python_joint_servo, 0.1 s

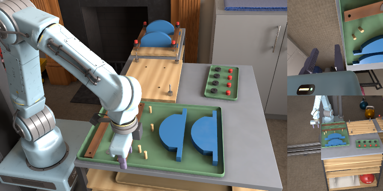R joints 28 12 11 111 -21 67 -35, 448 -136 107, 0 0 -100, 0 100 0, 45. Torso joints 240. Base. Camera 630 -621 654, -20 79 -58, 98 21 -6
arm.servo_j([0.497, 0.202, 0.186, 1.939, -0.368, 1.178, -0.612])
arm.gripper.move(0.045)
torso.move(0.240)
base.move(0.000, 0.000, 0.000)

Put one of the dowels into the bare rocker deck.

arm.servo_j([0.423, 0.240, 0.209, 1.965, -0.361, 1.104, -0.483])
arm.gripper.move(0.017)
